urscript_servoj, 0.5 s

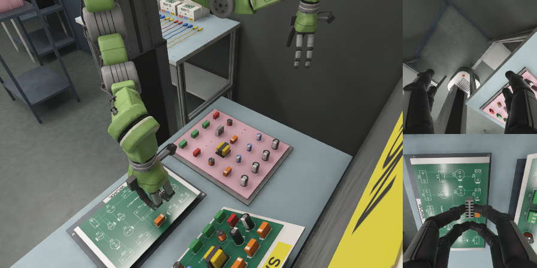R joints 27 7 30 75 122 146 91, 479 -400 81, 0 1 -100, 100 6 0, 7, tips 18 -11 145, 18 11 146, -18 4 145, -18 -5 145. L joints 14 -18 81 55 106 164 -138, 473 294 192, 0 0 -100, 64 -77 0, 126, tips 18 74 147, 18 -74 147, -18 -74 147, -18 74 147. Torso joints 815. Base. Camera 829 -576 682, -49 50 -71, 73 68 -3
servoj([0.4755, 0.1197, 0.5215, 1.3055, 2.1255, 2.5491, 1.5864]) # right
rq_move(241) # right
set_thumb([0.018, -0.011, 0.145]) # right
set_index([0.018, 0.011, 0.146]) # right
set_middle([-0.018, 0.004, 0.145]) # right
set_ring([-0.018, -0.005, 0.145]) # right
servoj([0.2446, -0.3073, 1.4131, 0.9573, 1.8520, 2.8579, -2.4086]) # left
rq_move(0) # left
set_thumb([0.018, 0.074, 0.147]) # left
set_index([0.018, -0.074, 0.147]) # left
set_middle([-0.018, -0.074, 0.147]) # left
set_ring([-0.018, 0.074, 0.147]) # left
set_torso([0.815])
set_base([0.000, 0.000, 0.0000])

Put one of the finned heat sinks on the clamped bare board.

servoj([0.6111, 0.4218, 0.3124, 1.0438, 2.3545, 2.2181, 1.6835]) # right
rq_move(255) # right
set_thumb([0.018, 0.020, 0.125]) # right
set_index([0.018, -0.033, 0.112]) # right
set_middle([-0.018, -0.037, 0.111]) # right
set_ring([-0.018, 0.037, 0.111]) # right
servoj([0.2453, -0.3070, 1.3997, 0.9688, 1.8565, 2.8526, -2.4046]) # left
set_torso([0.817])
set_base([0.000, 0.000, -0.0002])
